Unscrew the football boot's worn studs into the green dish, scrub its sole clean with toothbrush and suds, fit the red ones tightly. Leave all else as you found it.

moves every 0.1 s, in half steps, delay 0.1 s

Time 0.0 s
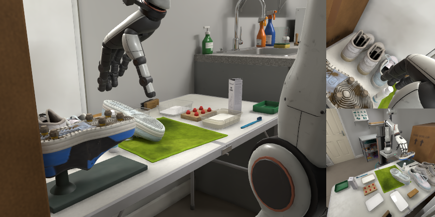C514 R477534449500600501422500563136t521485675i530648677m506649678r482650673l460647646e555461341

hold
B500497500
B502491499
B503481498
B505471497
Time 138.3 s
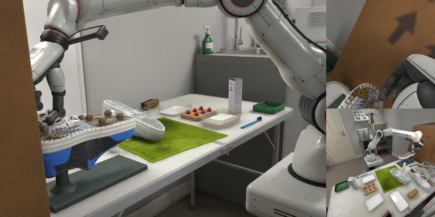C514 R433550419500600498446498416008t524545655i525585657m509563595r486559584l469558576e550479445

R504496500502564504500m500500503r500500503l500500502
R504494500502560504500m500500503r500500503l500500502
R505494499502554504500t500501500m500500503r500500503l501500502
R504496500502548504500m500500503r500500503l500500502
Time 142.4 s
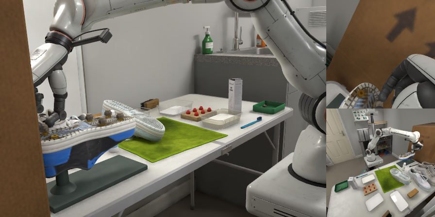C514 R433551419497600498451497413002t524548654i526582657m509562597r486558586l470557578e551478445

R504500498499456497500t501507497i501494497m500500498r500501498l500500498
R503500499499482497500
Rt501508497i501492497m500501497r500501497l501501498
hold
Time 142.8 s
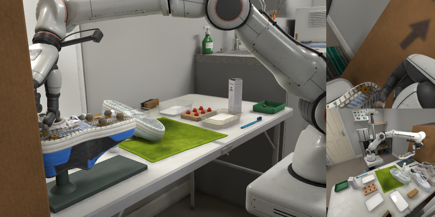C514 R433551419498600497476497403002t524548654i526582656m509562595r486559584l469557576e540488446

Ri501493497m500500498l500501499
Rt501503499i501497499m500499500
R502498501500502500500t501500500i500501500m500499502r500500501l500499501
R503496502500520500500t501499500i500502500m500500502
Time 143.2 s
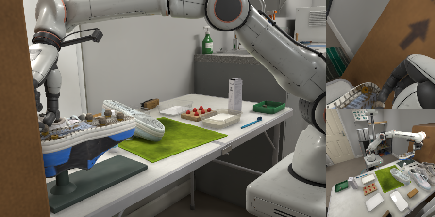C514 R433551419499600497476497403002t524548655i526581657m509562593r486559583l469558575e539488446

R503492502500546500500t500498500i499503500
R503488502502562501500t500497500i500503500
R503488502501570503500t500497500i499505500m500500503r500499503l501499503
R504492500501570503500t500499500m500499507l501499506
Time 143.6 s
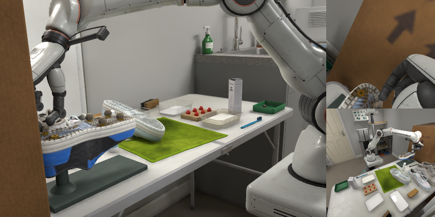C514 R433550419499600498438498422007t524545655i525586657m509563595r486559584l469557576e553477444

R506494501501564503500m499499508r500499503
R503496502502558504500m499499505r500500503l500499505
R504496500502554504500m500500503l500500503
R504496500502550504500m500501503r499500503l500500502
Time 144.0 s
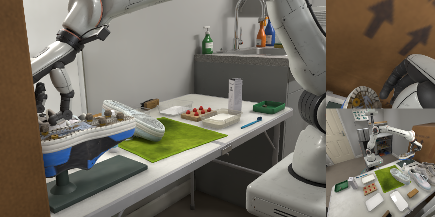C514 R433550420498600498410497457008t524545655i525589657m509561603r486558589l469556583e564470441

R503494499502544504500r499500503l501500502
R503494499503542502500r500500503
R503496499502542501500r500500502
R503498499502542501500r500499502
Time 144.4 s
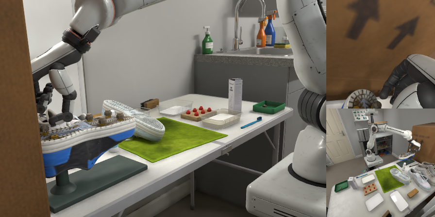C514 R433550420497600499401497484009t524545655i525589657m509562605r486558592l470556585e568468439

R504500500502542501500
R504502500502544501500
R503502499503546499500
R503504499504550500500
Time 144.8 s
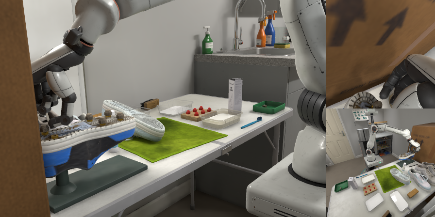C514 R434550420497600500402497521009t524545655i525589657m509562605r486557594l470556585e569467435

R503502499504552500500
R503500499502534501500
R500498500502514501500
hold
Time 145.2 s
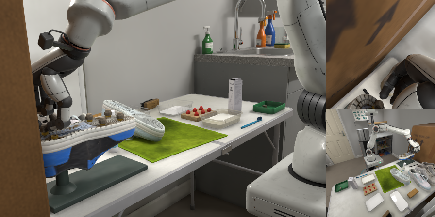C514 R434551420497600501411496545009t524545655i525589657m509562605r486557594l470556585e567469433

hold
Rt500502500i500498500
Rt500505500i501494500
hold
Rt500499500i501494500
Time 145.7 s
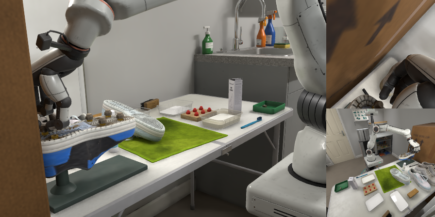C514 R434551420497600502411496545006t524547655i525587657m509562605r486557594l470556585e567469432

Ri500494499
R502498501t500500499i500498499
Rt501504498i501497497m500500498r500500498l500500498
Rm500500495r500500496l500500496
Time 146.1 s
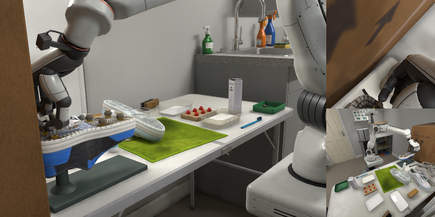C514 R434551420497600502411496545004t524547654i526582657m509562605r486557594l470556585e567469432

R504498500500498500500t501504499i501496498r500500496
R502498501500480500500i500496499m500500495r500500496l501501496
R500500500500456500500t500503499m500500496r500501496l501501496
R500500500500446500500m500500496
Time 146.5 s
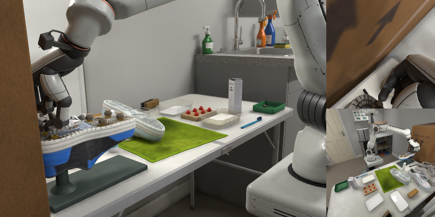C514 R434551420497600502408496540002t525548654i526582656m509562600r486557589l470556581e567468433

R502500501498446499500t500504499m500500497r500501497l500501497
R500500500497448501500i501495498m500501497r500501497
R500500500497452501500t500504498m500501497l500501498
R502500501497456501500t500506498i501493497m500501497r499502498l500501498
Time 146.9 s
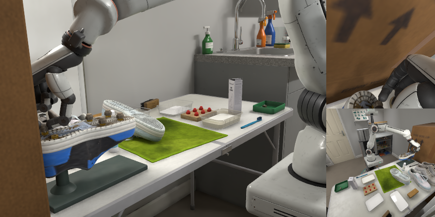C514 R433551420497600501400497501002t525549654i526582657m509563595r486558584l469558577e569467437

R502500501497456501500m500500497r499501497l500501498
R501500498497454501500m500500497r500501497l500501498
R501500498497452501500r500502497l500501498
R501500498497448501500
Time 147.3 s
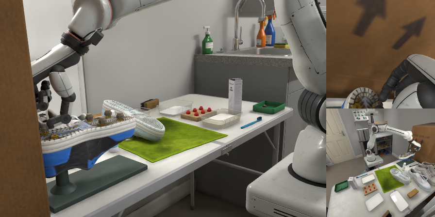C514 R433551420497600500407497463002t525550654i526582657m509563590r486560581l469559574e565469441

R501500498497442501500
R501500498498436499500
R501500498498430499500
R501500498498426499500
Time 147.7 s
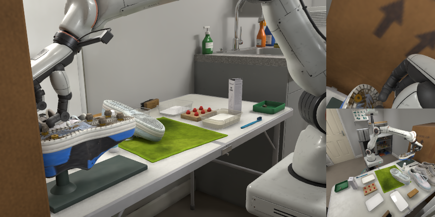C514 R433551419497600499433498426002t525550654i526581657m509563590r486561580l468560573e553476444

R501500498497426498500
R501500498497428498500
R503500499499436497500
R503500499499454497500
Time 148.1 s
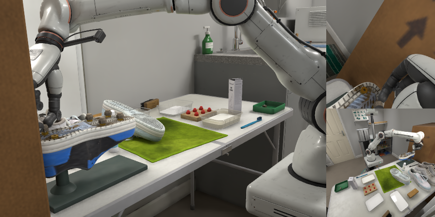C514 R433551419498600497476497403002t525549655i526581657m509563590r486561580l468560573e540487446

R503500499499478497500
hold
Rt499505498m500501499
Rt499503498i501496498
